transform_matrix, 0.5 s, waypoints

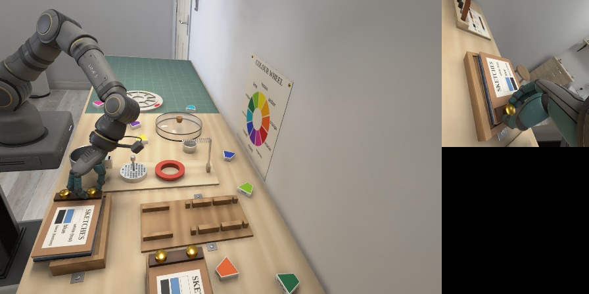R 315 -349 876, 0 0 -100, -86 -51 0, 23, tips 13 21 104, 20 56 105, 5 57 105. Base. Camera 437 -879 1350, 29 79 -54, 95 -27 13
matrix: 0.511 -0.860 0.004 0.315 -0.860 -0.511 0.001 -0.349 0.001 -0.004 -1.000 0.876; gripper: 0.023; thumb: 0.013 0.021 0.104; index: 0.020 0.056 0.105; middle: 0.005 0.057 0.105
base: 0.000 0.000 0.000

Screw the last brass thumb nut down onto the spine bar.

matrix: 0.537 -0.844 0.001 0.315 -0.844 -0.537 -0.004 -0.349 0.004 0.001 -1.000 0.875; gripper: 0.017; thumb: 0.013 0.022 0.104; index: 0.020 0.051 0.105; middle: 0.005 0.052 0.105
